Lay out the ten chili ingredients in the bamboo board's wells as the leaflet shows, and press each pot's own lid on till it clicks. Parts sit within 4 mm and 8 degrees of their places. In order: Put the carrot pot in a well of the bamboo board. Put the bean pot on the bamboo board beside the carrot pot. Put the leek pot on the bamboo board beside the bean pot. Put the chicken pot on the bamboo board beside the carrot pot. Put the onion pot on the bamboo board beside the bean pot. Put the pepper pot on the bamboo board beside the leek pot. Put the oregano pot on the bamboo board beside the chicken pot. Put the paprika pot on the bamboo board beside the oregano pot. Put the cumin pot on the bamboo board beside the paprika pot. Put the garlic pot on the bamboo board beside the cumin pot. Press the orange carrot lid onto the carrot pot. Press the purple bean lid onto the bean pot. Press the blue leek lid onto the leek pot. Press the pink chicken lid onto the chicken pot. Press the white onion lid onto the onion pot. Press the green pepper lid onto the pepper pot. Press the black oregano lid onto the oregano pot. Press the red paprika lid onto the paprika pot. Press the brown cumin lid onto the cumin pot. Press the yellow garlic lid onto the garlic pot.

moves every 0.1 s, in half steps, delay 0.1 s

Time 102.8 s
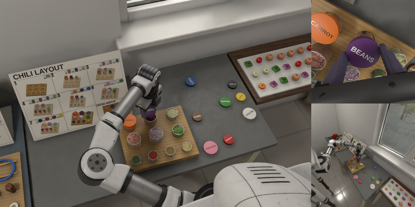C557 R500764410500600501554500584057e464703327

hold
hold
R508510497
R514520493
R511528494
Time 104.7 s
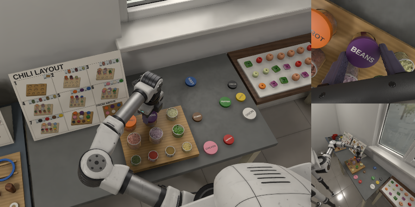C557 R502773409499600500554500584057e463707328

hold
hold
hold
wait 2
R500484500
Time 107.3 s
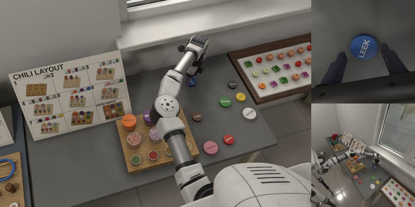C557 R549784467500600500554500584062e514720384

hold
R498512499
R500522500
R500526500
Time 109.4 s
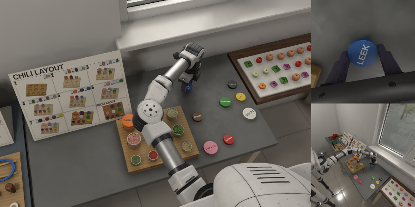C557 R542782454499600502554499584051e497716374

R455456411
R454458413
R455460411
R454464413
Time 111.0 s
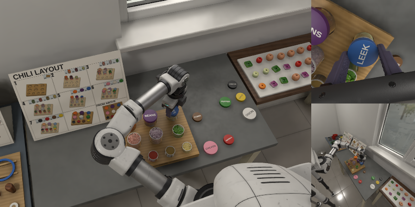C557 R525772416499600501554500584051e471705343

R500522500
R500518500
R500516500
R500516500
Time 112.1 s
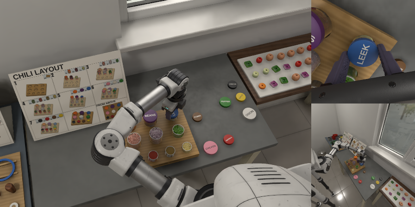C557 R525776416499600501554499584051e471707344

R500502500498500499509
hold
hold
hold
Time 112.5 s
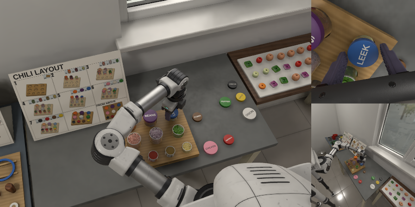C557 R525777416500600500554500584060e471707344

R500498500
hold
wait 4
R503484497
R510468491500500500508
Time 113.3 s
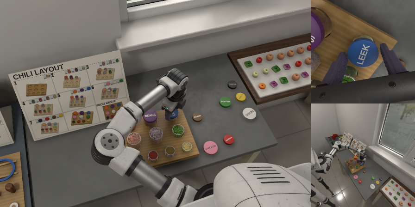C557 R525776416500600500554500584060e471707344

R531456474
R552456455
R571470441e509466495
R578492433e510472502
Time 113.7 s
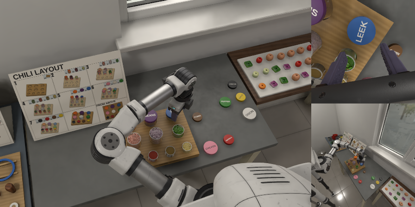C557 R532768410500600501554500584068e472703343

R582510430
R582520430
R581530432
R577540435
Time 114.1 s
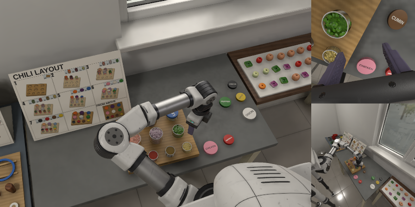C557 R549770395499600501554500584068e474698345

R571550441
R562556446
R542552463
R523542482
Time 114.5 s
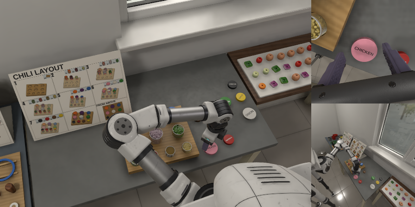C557 R563780384500600500554500584068e480699353

R509522493
R503508497
hold
hold
R499510502
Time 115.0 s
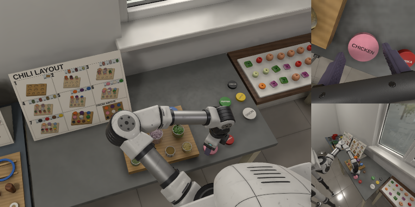C557 R565785382500600500554500584068e481702356

R500520500
R500524500
R500520500
R500512500
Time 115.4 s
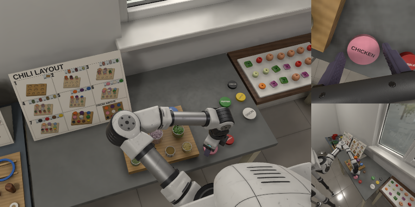C557 R565788382500600500554500584068e482703357

R502506501
hold
hold
R498500499500500500479
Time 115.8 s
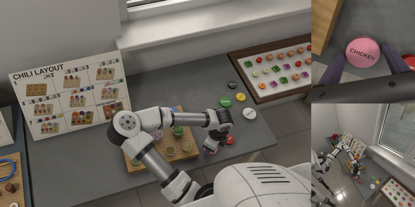C557 R565789382500600500554500584068e482704358

hold
R500500500
hold
hold
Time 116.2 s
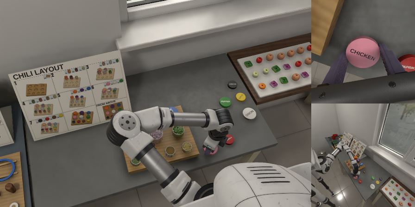C557 R565789382500600500554500584057e482704358

hold
R500482500500500500490
R496460500
R471436501
R445426501e452492434
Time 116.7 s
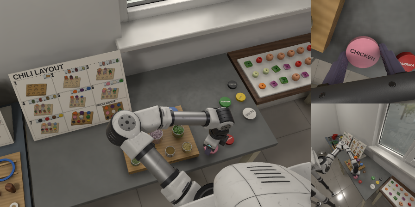C557 R565786383500600500554500584057e481702357

R419432502e434518415
R402446502500500500500
R393458502
R390464503
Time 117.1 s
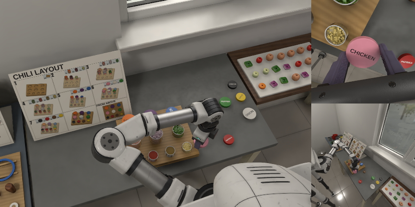C557 R550772383500600501554499584057e470703340

R388470503
R386476504
R386480504
R386482502
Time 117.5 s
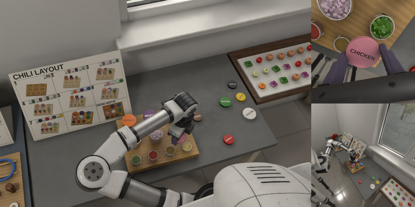C557 R527766383500600501554499584057e462704320

R386486502
R386490504
R386496504e498496443
R392500504e500496454
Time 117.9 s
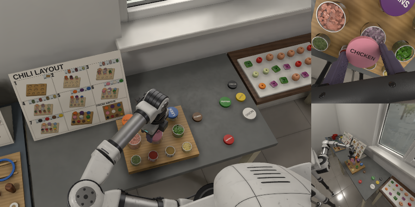C557 R503762384500600501554499584057e459707304

R416506503e499504471
R445514501e497514486
R474512500e499506493
hold
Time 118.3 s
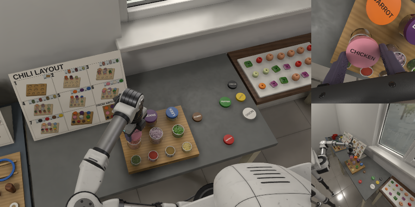C557 R485764384500600500554500584057e459708298

hold
hold
hold
R500500500
R503504497
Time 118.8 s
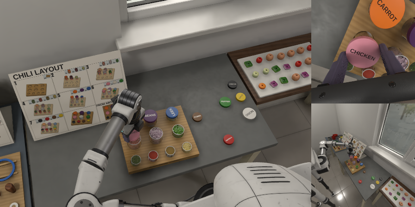C557 R484764384500600501554500584057e459708297

R509514493
R512524492
R509528495
R503528499
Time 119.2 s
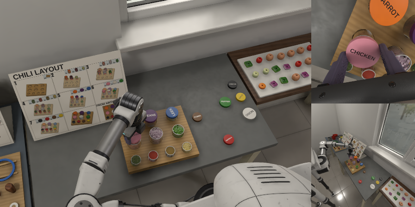C557 R486768383500600500554500584057e458709297

R500524500
R500520500
R500518500
R500518500
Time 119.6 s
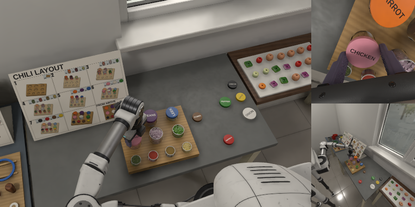C557 R486772383500600500554500584057e458711297

R500520500
R500522500
R500522500
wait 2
R500512500
R500504500499500497514
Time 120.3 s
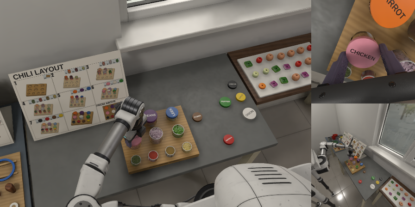C557 R486773383499600501554500584057e458712297

R500502500499500497509
hold
R500502500500500500500
hold
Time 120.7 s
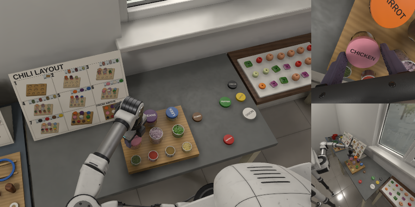C557 R486773383500600500554500584069e458712297

R500498500
hold
hold
hold
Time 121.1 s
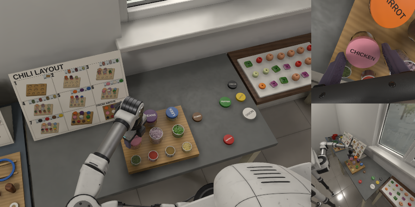C557 R486773383500600501554500584066e458712297

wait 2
R500484500
R507468503500500500503
R534462512
R569470523
R593482531
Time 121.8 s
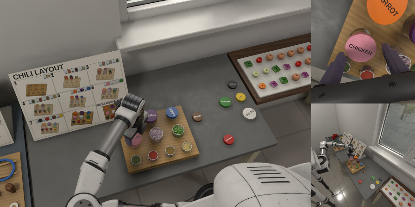C557 R489768384500600501554499584066e458709298

R607494535
R611502536
R611506536
R611508536
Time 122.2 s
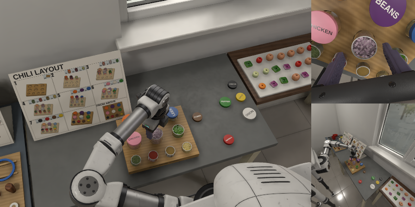C557 R509765391500600500554500584069e461705315

R611510534
R611512536
R611514536
R610514538
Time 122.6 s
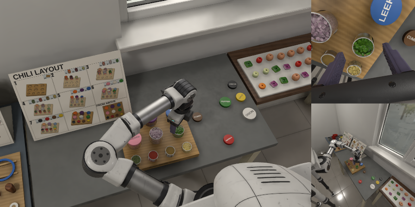C557 R532768398500600500554500584069e467703335

R609514535
R609516535
R611518536
R611520536
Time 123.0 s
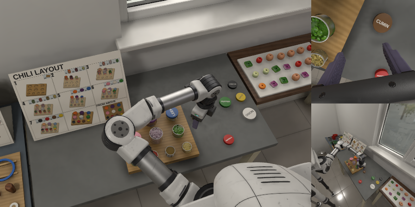C557 R555771406500600500554500584069e480703355

R611520536
R609520535
R608520537
R608522537
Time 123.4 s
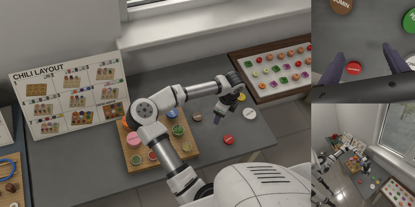C557 R578775413500600500554500584069e497706372

R608524537
R607528535
R601530534
R578528526
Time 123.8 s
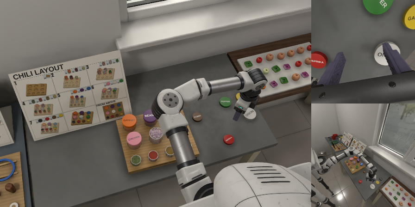C557 R600780420500600500554500584069e518710384

R549522517
R522514509
hold
hold
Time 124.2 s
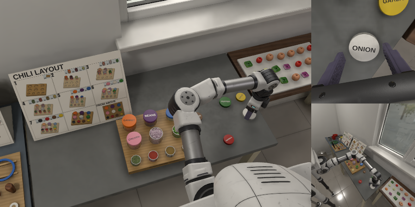C557 R612784424500600500554500584069e530714387

hold
R501510498
R501520498
R501524498
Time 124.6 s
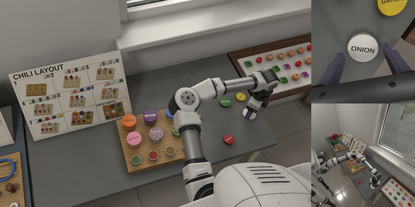C557 R612785424500600500554499584069e530714387

R500520500
R500514500
hold
hold
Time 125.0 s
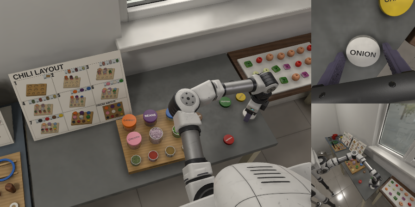C557 R612789424500600500554500584069e530716388

R500500500500500500478
hold
hold
hold
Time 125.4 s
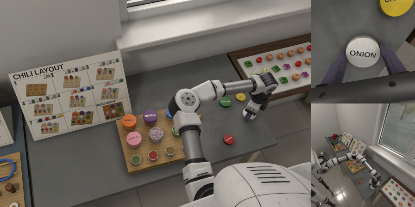C557 R612789424500600500554500584058e530716388

hold
hold
R486490496500500500490
R467478490
R437468480
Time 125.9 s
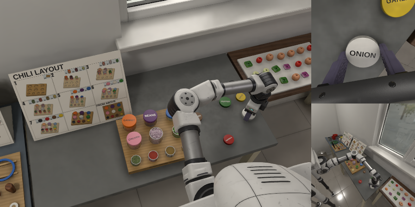C557 R610788424500600501554500584058e529716388

R414464472
R399464468
R395466466
R393470465
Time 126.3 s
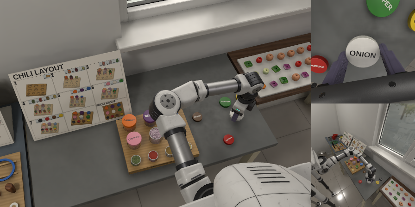C557 R593781418500600501554499584058e513711382

R393470465
R393472465
R393472465
R393474465
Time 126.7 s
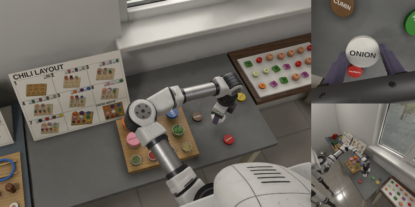C557 R571775411500600501554499584058e494706370

R392474467
R392474467
R393476465
R393478465
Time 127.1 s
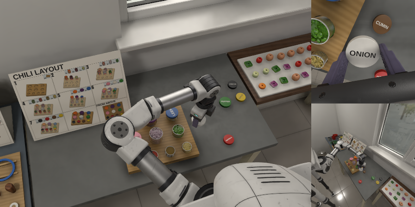C557 R549770404500600501554499584058e478703352

R393478465
R393480465
R393482465
R392486467
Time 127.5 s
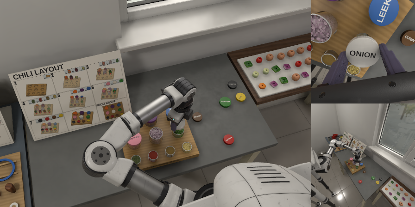C557 R527765397500600501554499584058e466703332

R398488470
R420496475
R447504482
R475506492
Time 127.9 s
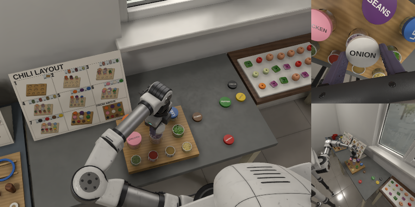C557 R508764391500600501554499584058e461704315

R492504499
hold
R500500500
R503502499
R509510495
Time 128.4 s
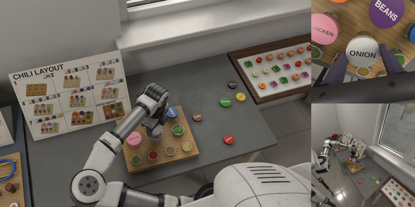C557 R506764391500600501554500584058e460705312

R515518491
R511526494
R505528498
R500526500
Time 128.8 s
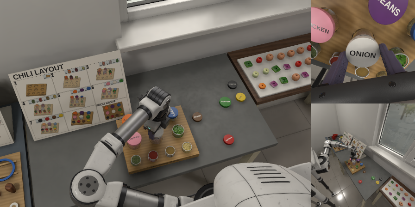C557 R508768389500600500554500584058e460706312

R500522500
R500520500
R500518500
R500518500
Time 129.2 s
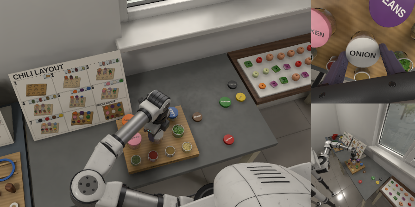C557 R508772389500600501554500584058e459708313

R500524500
hold
hold
R500512500
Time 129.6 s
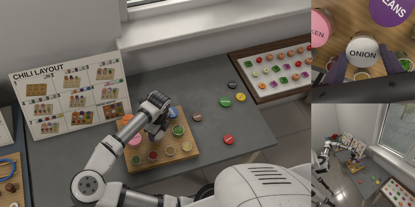C557 R508773389499600501554499584058e459709313

R500504500498500499514
R500502500498500499509
hold
hold
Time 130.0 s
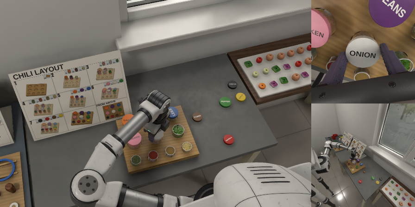C557 R508773389500600500554500584067e459709313

hold
hold
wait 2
R500482500
R506466502500500500496
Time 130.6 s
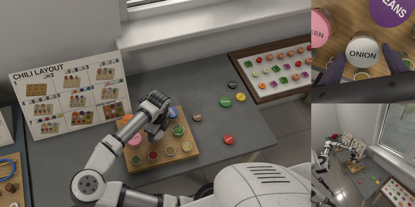C557 R508773389500600500554500584067e459709313

R527462518
R554470536
R580484551
R592496559
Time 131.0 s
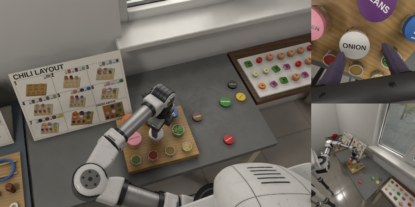C557 R513766393500600500554500584063e461705319

R598508561
R595514562
R596516560
R596518560
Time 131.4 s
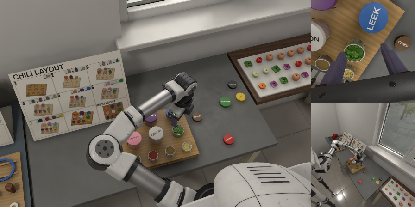C557 R533767405500600500554500584063e470704341

R596520560
R595524562
R595526562
R594528560
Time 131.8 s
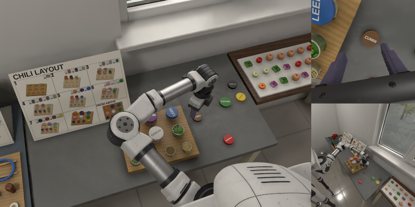C557 R552771418500600500554500584063e483706360

R594528560
R594530560
R592534559
R585536556
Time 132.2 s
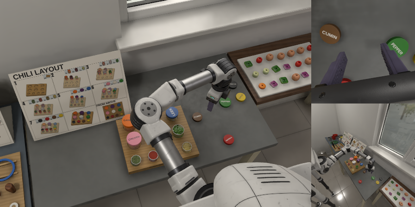C557 R572777430500600499554501584063e500710375

R565534543
R541530526
R518518514
R505506504503500499500
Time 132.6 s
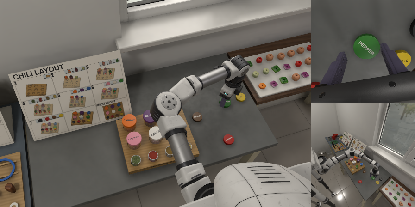C557 R586784438500600500554501584063e515715384

hold
hold
R499510502
R499520502
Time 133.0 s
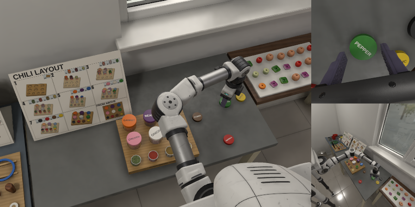C557 R587784439500600501554499584063e515716384

R500524500
R500520500
R500512500
R500506500
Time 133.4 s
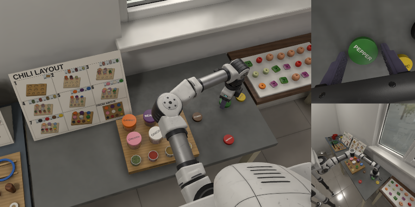C557 R587789439500600501554499584063e515718384

R500502500
R500502500500500500479
hold
hold
hold
